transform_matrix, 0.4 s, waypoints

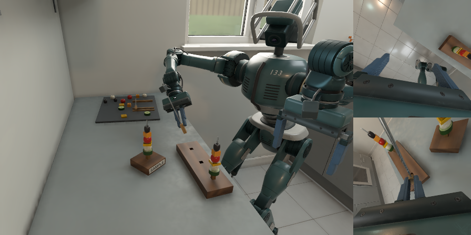R 489 -77 109, 24 71 -66, 68 -61 -41, 11. L 512 381 232, 0 0 -100, 0 -100 0, 110. Base. Camera 989 547 508, -55 -72 -42, -80 59 3
right matrix: 0.694 0.677 0.244 0.489 0.349 -0.613 0.708 -0.077 0.629 -0.407 -0.662 0.109; gripper: 0.011
left matrix: 1.000 0.001 0.001 0.512 0.001 -1.000 0.001 0.381 0.001 -0.001 -1.000 0.232; gripper: 0.110
base: 0.000 0.000 0.000

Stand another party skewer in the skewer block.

right matrix: 0.225 0.945 0.238 0.503 0.598 -0.327 0.732 0.011 0.769 -0.023 -0.639 0.095; gripper: 0.000
left matrix: 1.000 0.001 0.001 0.512 0.001 -1.000 0.000 0.380 0.001 0.000 -1.000 0.232
